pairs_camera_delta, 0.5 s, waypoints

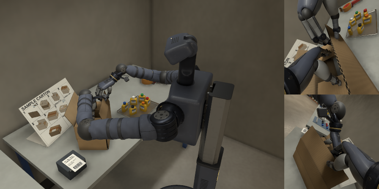R -242 31 1490, -20 90 39, -80 8 -59, 12, tips 17 32 125, 21 60 126, 4 60 125, -12 60 121, -28 62 109. L -301 112 1492, 2 84 54, 9 54 -84, 96, tips 15 12 123, 21 -105 125, 3 -106 125, -13 -107 122, -28 -105 102. Base. Camera 1088, -2 -84 -54

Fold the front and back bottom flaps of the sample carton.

R: position x=-2 y=+5 z=+3 rotation rx=+0.0 ry=-0.1 rz=+0.1 grip=-5 thumb thumb_x=-4 thumb_y=+5 thumb_z=-1 index index_x=+0 index_y=+0 index_z=+0 middle middle_x=+0 middle_y=-1 middle_z=+0 ring ring_x=+0 ring_y=+0 ring_z=+0 little little_x=+0 little_y=+0 little_z=+0 | L: position x=-1 y=+2 z=+0 rotation rx=-0.1 ry=+0.1 rz=-0.1 thumb thumb_x=+2 thumb_y=-3 thumb_z=+1 index index_x=+0 index_y=-1 index_z=+0 middle middle_x=+2 middle_y=+0 middle_z=+0 ring ring_x=+0 ring_y=+0 ring_z=+0 little little_x=+0 little_y=+0 little_z=+0 | base forward=+0 left=+0 turn_left=+0.0
